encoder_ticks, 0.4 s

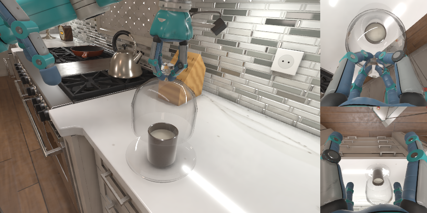R joints 125 27 -74 80 125 -97 -7, 353 38 1226, 0 0 -100, 0 100 0, 126, tips 0 -73 123, 72 0 123, 0 72 123, -72 0 123. L joints 104 54 -77 69 -74 105 -9, 534 265 1163, -3 4 -100, 67 -74 -5, 10, tips 0 13 121, 10 0 121, 0 -11 121, -13 0 122. Torso joints 457. Camera 545 -127 1287, -5 88 -46, 100 8 5
3475,2352,1207,2955,3468,940,1972,126,0,-73,123,72,0,123,0,72,123,-72,0,123,3226,2659,1174,2836,1207,3246,1951,10,0,13,121,10,0,121,0,-11,121,-13,0,122,457

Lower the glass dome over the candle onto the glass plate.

3475,2353,1208,2956,3468,941,1972,126,0,-73,123,72,0,123,0,72,123,-72,0,123,3175,2689,1174,2919,1182,3172,1983,0,0,9,120,4,1,118,-2,-1,115,-3,1,117,458
